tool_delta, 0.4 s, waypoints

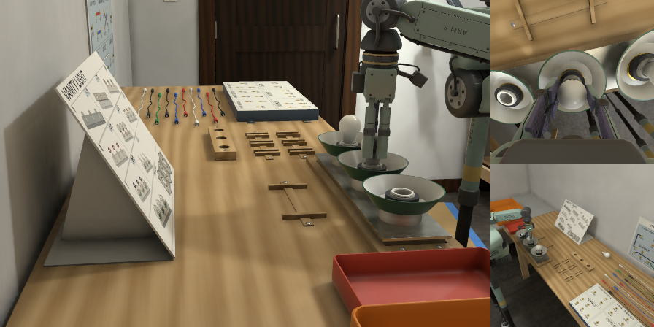R 245 291 1012, 0 100 0, 11 0 99, 45. Base. Camera 1253, 0 31 95, 100 -1 0

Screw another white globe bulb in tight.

R499501501499500507495 B499501500
